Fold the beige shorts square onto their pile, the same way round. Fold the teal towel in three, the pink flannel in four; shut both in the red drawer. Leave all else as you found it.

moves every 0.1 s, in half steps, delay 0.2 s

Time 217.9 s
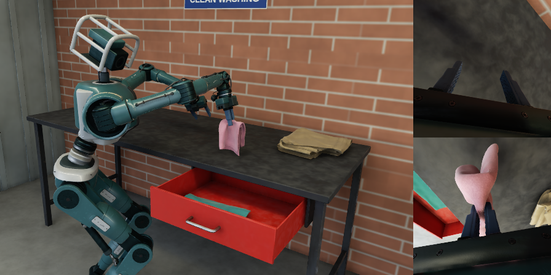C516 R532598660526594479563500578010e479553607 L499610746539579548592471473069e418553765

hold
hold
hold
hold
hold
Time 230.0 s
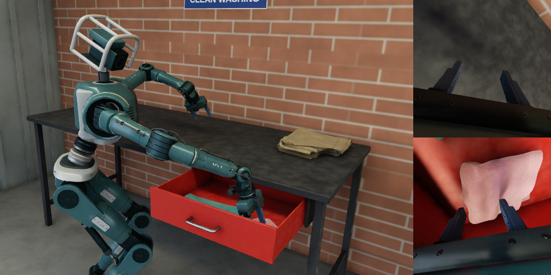C516 R551664544536593492556486582060e465583531 L499610746539579548592471473069e418553765

R500454500
R502448502502500498500
R502446502504500496500
R502446502504500498500e489476489
R504448502504500498500
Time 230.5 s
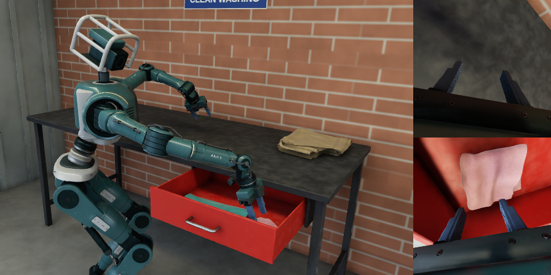C516 R551652544536593492556485582060e462579528 L499610746539579548592471473069e418553765

R504456502504500498500
R500476502
R500492502
hold
hold
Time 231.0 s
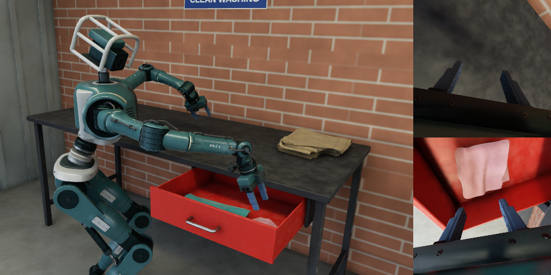C516 R552640544538592495556481581060e460575526 L499610746539579548592471473069e418554765

hold
R491500513494502495500
R479500528489502491500
R472502533487502489500
R468506537485504488500
R465508542483504486500
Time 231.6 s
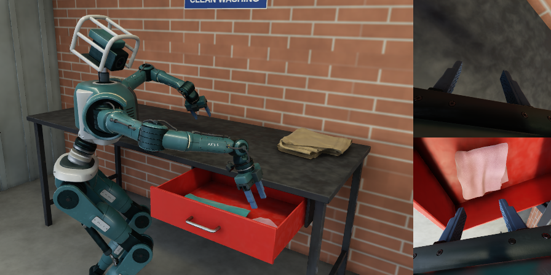C516 R550639547541591491556483581060e459574524 L499610746539579548592471473069e418554765

R465508544482502484500
R463510546481502486500
R461512548481504486500
R459516548481502486500e520506518
R459518548481502486500e527504525
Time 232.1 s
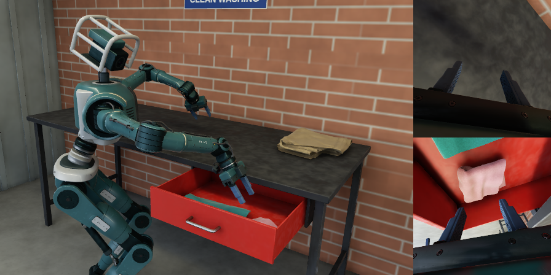C516 R540641559552582476556488582060e458575524 L499610746539579548592471473069e418554765

R461520546481502486500e531516532
R463524544481502486500e533520534
R463526540483500488500
R466526538483500488500
R470522535485502488500
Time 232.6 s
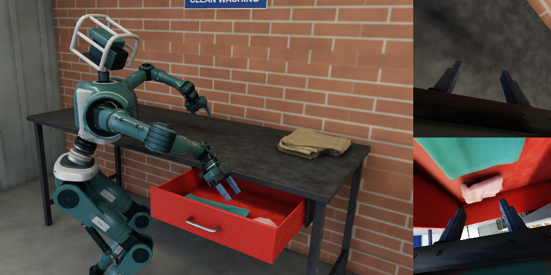C516 R529646572562568462556495582060e465578531 L499610746539578548592471473069e418553765

R475520529489502491500
R486512517494500495500
hold
hold
hold
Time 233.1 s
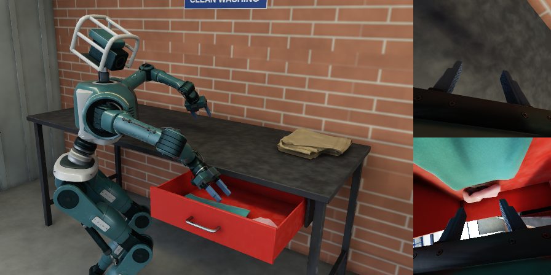C516 R522652580568557454557499582060e472585541 L499610746539579548592471473069e418553765

hold
hold
R500500498
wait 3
R511500491500502502500
R524498481503502506500
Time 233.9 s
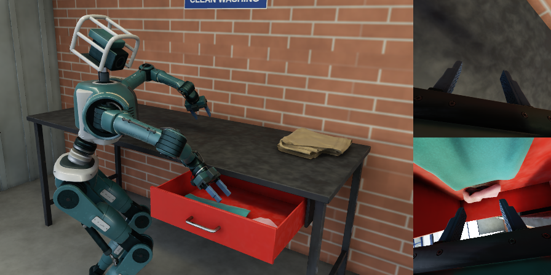C516 R522652580568557454557499582060e472585540 L499610746539579548592471473069e418553765

R531498473505502507500
R531498471505504507497
R534500469505504509500
R536500466505504509500
R538500464507504509500
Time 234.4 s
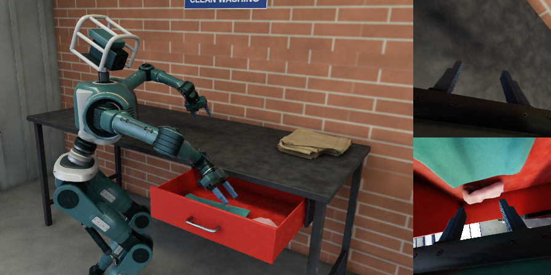C516 R529652574563563454559500581057e470583537 L499610746539579548592471473069e418553765

R540500464507504509500
R540500462507504509500
R542502462507504509500
R543504460507504509500
R541506458509504509500
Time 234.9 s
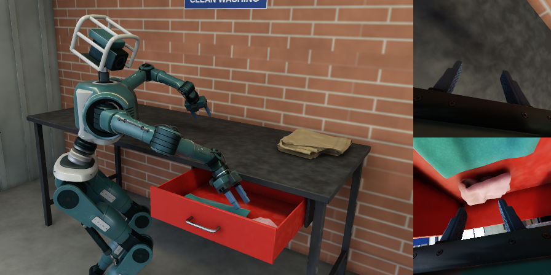C516 R540652563555571456562500578057e468581534 L499610746539579548592471473069e418553765

R541506458509506509500
R539508460509506509497e511498511
R538512462509506509500e511498513
R536512462507506509500
R534514464507504509500
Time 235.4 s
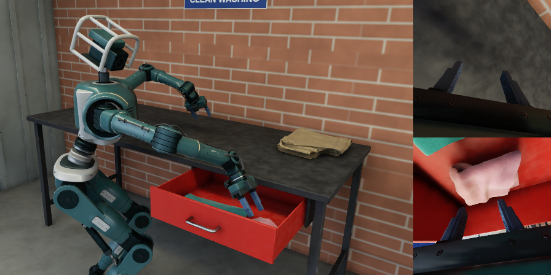C516 R550654553547578459566500575056e469580535 L499610746539579548592471473069e418554765

R532514467507504509500
R527518471505504507500
R527520475506504505500
R523522476506502505500
R518522480504502504500
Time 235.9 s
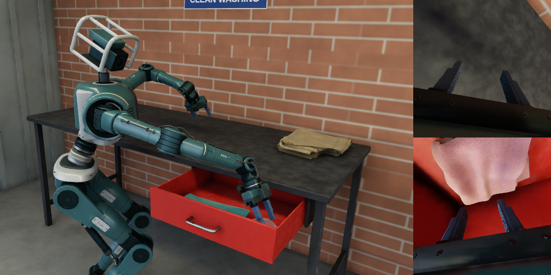C516 R560658543538585463569500572054e472583541 L499610746539579548592471473069e418554765

R511514489
R504504498
hold
hold
R500508498
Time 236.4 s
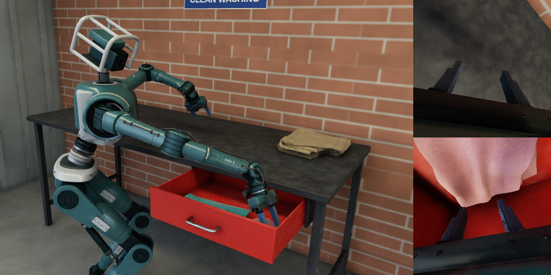C516 R563662540535587465570500571054e475587546 L499610746539579548592471473069e418554765

R500514500
R500520500
R500520502
R498522502
R498522500
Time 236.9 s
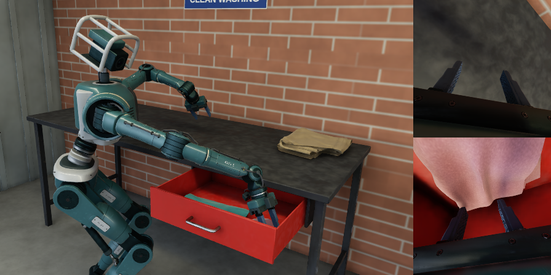C516 R563665539535586464570500571054e475589547 L499610746539579548592471473069e418554765

R500520500
R500516500
R500510502
hold
R500502500
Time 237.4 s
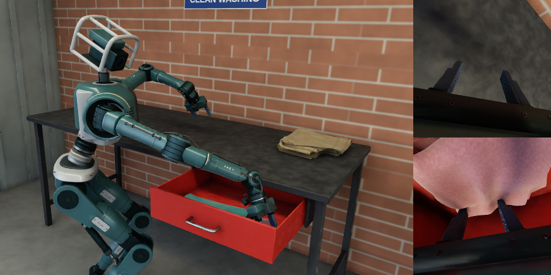C516 R563670540536586464570500571054e476592549 L499610746539579548592471473069e418554765

hold
hold
R500506500
R500508500
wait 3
R500506500
R500508500502500500490
R500508500502500500490
R498506498500500502496
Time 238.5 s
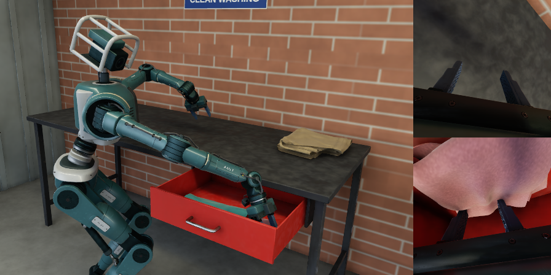C516 R563671540536586464570500571054e476593549 L499610746539579548592471473069e418554765

R498506500500500502503
hold
R498506500500500500490
R498506500500500502490
R498506498500500502497
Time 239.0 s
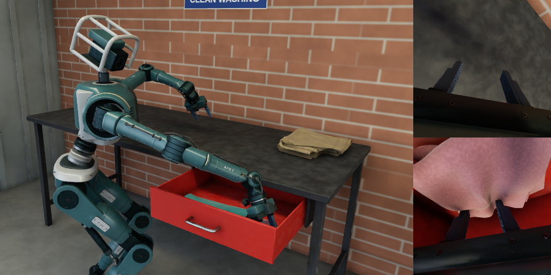C516 R563671540536587465570499571047e476593549 L499610746539579548592471473069e418554765

hold
R498508498500500500490
R498508498500500502490
hold
hold
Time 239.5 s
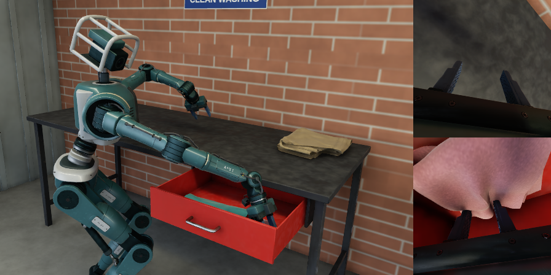C516 R563671540536586465570499571039e476593549 L499610746539579548592471473069e418554765

R498506500500500500503
R498506500500500500494
hold
hold
hold
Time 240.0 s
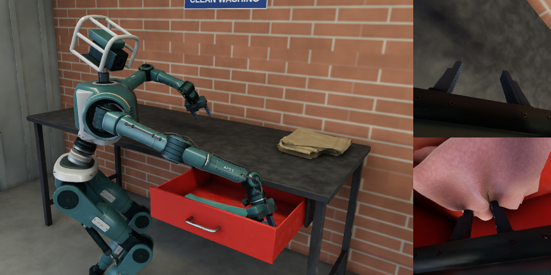C516 R563671540536586465570499571033e476593549 L499610746539579548592471473069e418554765

R498508498500500502490
R498508498500500502490
hold
hold
R496508498500500502491
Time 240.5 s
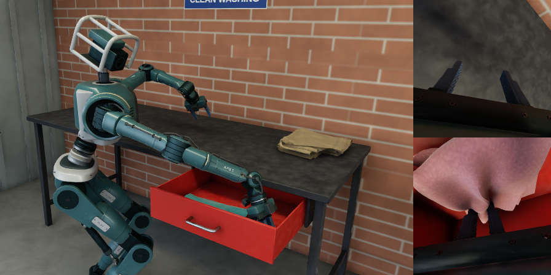C516 R563671540536587465570499571019e476593550 L499610746539579548592471473069e418554765

R496508498500500502491
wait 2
R498508498498500502492
R498508498498500502492
R496508500500500502493
R496508498500502502493
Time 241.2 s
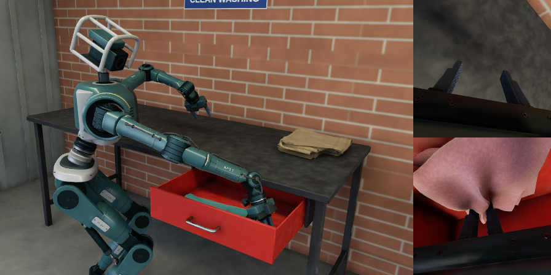C516 R563671540536587465570499571015e476593550 L499610746539579548592471473069e418554765

R498508498500502500494
hold
R496508498500500502500
hold
hold
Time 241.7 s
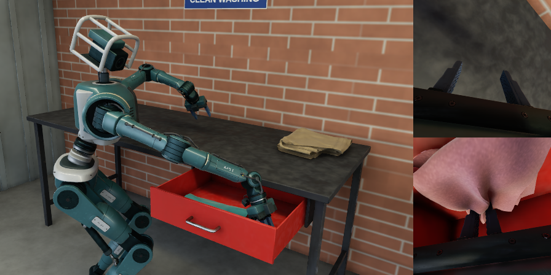C516 R563671540537586465570499571013e476593549 L499610746539579548592471473069e418554765

R496500502498500500500
R496492504
R495484506496500498500
R497480508494500497500e499480492
R497476508494502495500e499476492
